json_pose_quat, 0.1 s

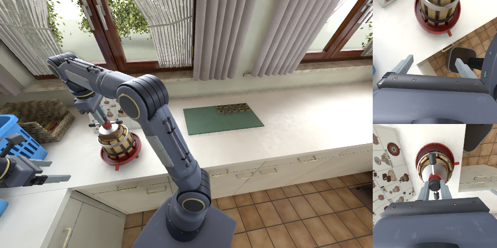R 541 -219 284, 0 0 -100, -64 77 0, 26. L 523 14 217, 3 -42 -91, -100 -8 0, 110. Base. Head -59 46. Camera 16 -69 664, 36 -59 -72, -86 -52 0
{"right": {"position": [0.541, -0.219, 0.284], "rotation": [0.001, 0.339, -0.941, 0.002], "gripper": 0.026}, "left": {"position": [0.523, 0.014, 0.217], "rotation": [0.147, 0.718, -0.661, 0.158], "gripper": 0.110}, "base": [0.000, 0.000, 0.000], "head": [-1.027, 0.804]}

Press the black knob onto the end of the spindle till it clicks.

{"right": {"position": [0.541, -0.220, 0.282], "rotation": [0.002, 0.339, -0.941, 0.002], "gripper": 0.000}, "left": {"position": [0.523, 0.013, 0.217], "rotation": [0.147, 0.718, -0.661, 0.157]}}
